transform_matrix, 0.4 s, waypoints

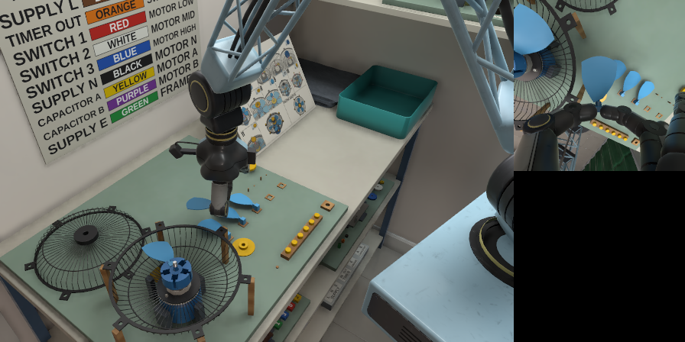R 537 242 166, 3 -2 -100, 72 -69 4, 4, tips 0 -16 158, 30 124 158, 0 11 160, -30 113 166. Base. Camera -1 584 763, 61 -49 -63, -61 -79 2
matrix: 0.694 0.719 0.035 0.537 0.720 -0.694 -0.022 0.242 0.008 0.040 -0.999 0.166; gripper: 0.004; thumb: 0.000 -0.016 0.158; index: 0.030 0.124 0.158; middle: 0.000 0.011 0.160; ring: -0.030 0.113 0.166
base: 0.000 0.000 0.000

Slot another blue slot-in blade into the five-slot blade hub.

matrix: 0.380 0.925 0.033 0.483 0.925 -0.380 -0.010 0.384 0.003 0.035 -0.999 0.223; gripper: 0.000; thumb: 0.000 -0.011 0.155; middle: 0.000 0.005 0.157; ring: -0.030 0.119 0.162
